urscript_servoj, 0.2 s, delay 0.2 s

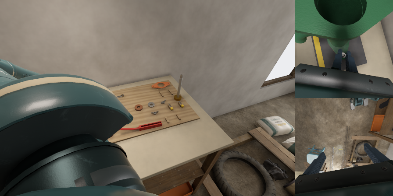R joints -4 119 20 109 122 -93 26, 357 -382 429, 0 0 -100, 0 100 0, 110. L joints 74 116 -126 71 -101 49 109, -55 786 99, -39 33 -86, 64 77 0, 12. Torso joints 479. Base. Head 54 40. Camera 79 69 616, 45 62 -64, 81 -58 0
servoj([-0.0719, 2.0786, 0.3418, 1.8950, 2.1320, -1.6291, 0.4479]) # right
rq_move(0) # right
servoj([1.2832, 2.0270, -2.2005, 1.2389, -1.7663, 0.8558, 1.9039]) # left
rq_move(227) # left
set_torso([0.479])
set_base([0.000, 0.000, 0.0000])
set_head([0.9489, 0.7002])

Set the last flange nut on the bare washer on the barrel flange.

servoj([1.2938, 2.0059, -2.2363, 1.2223, -1.7640, 0.8427, 1.9265]) # left
rq_move(236) # left
set_base([0.000, 0.000, 0.0002])
set_head([0.9474, 0.6995])
